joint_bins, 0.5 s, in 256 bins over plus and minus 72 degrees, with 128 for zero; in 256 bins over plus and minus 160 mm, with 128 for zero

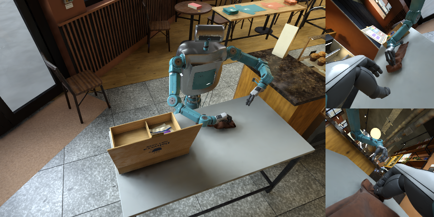R joints 51 20 -49 71 124 -49 -87, 544 28 33, 9 72 -69, 8 68 72, 0, tips 12 40 125, 20 49 125, 4 52 126. L joints 52 62 -38 112 98 -53 -31, 507 208 132, 14 -27 -95, -45 84 -31, 45, tips 15 -17 124, 21 -77 125, 4 -77 125. Torso joints 220. Base. Camera 1339 -750 1162, -68 21 -70, 31 95 -2

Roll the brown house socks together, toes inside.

133 132 120 132 124 133 137 0 128 128 128 128 128 128 128 128 128 128 128 128 128 128 128 128 120 128 128 128 128 128 128 128 128 128 128 128 128 128
